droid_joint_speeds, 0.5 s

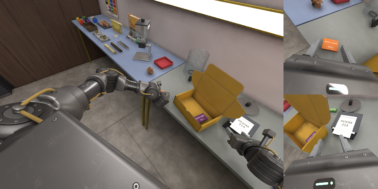R joints 33 47 -56 126 -20 -65 -101, 545 -210 125, 80 17 -57, 21 -98 0, 54. L joints 61 28 -92 87 -30 -76 -47, 662 232 34, 76 31 -57, 38 -92 0, 68. Torso joints 770. Base. Camera 116 42 663, 55 35 -76, 54 -84 0

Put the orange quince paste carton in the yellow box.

[0.00, 0.00, 0.00, 0.00, 0.00, 0.00, 0.00, 0.51, 0.04, -0.04, -0.14, -0.13, 0.12, 0.09, 0.00, 0.38, 0.000, 0.000, 0.000, 0.000]
